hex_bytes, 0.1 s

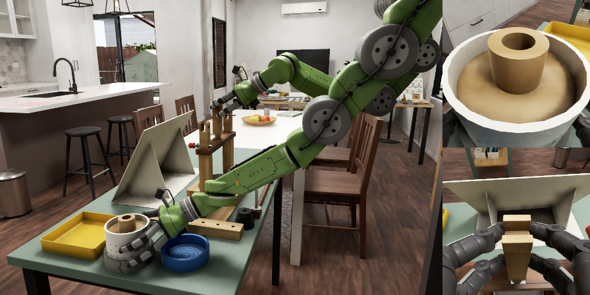R -12 167 1084, -79 53 30, 35 -1 94, 17, tips 18 -16 146, 18 18 146, -18 17 146, -18 -16 146. L -230 432 717, -89 42 -18, -20 0 98, 96, tips 18 56 147, 18 -56 147, -18 -65 147, -18 62 147. Base. Camera 479, 0 26 96, 100 2 0

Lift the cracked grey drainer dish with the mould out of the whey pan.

800800800800800800FB28008008008008008008008008008008008007F27FA8048008008005B17FF8A88168006EE8428006E382680092483E800800800
